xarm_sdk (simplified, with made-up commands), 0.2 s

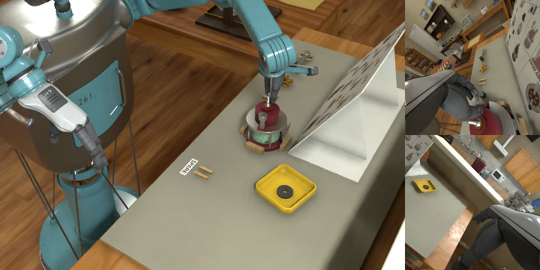R 433 -305 316, 0 0 -100, 100 0 0, 96, tips 15 -12 123, 21 106 124, 4 106 125. L 559 233 134, 0 0 -100, 57 -82 0, 24, tips 15 -27 124, 24 -66 125, 6 -66 125. Base. Camera 993 -702 944, -42 60 -68, 83 55 -3
right.set_servo_cartesian([432.8, -305.1, 315.8, -180.0, 0.0, 90.0])
right.set_gripper_position(850)
right.move_thumb(15.1, -12.0, 123.1)
right.move_index(21.2, 105.6, 124.3)
right.move_middle(4.0, 106.3, 125.3)
left.set_servo_cartesian([559.1, 233.5, 134.2, -179.9, -0.1, 35.1])
left.set_gripper_position(212)
left.move_thumb(15.1, -27.5, 124.3)
left.move_index(24.3, -66.5, 125.1)
left.move_middle(6.5, -66.4, 125.1)
base.move(0.0, 0.0, 0.0)

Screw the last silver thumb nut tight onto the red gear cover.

right.set_servo_cartesian([432.8, -305.3, 315.6, -180.0, 0.0, 90.0])
right.move_thumb(15.0, -12.0, 123.1)
left.set_servo_cartesian([559.2, 233.5, 134.0, -179.9, -0.1, 34.9])
left.set_gripper_position(205)
left.move_thumb(15.2, -28.8, 124.3)
left.move_index(24.3, -65.0, 125.1)
left.move_middle(6.5, -64.9, 125.0)
base.move(0.0, 0.2, 0.0)
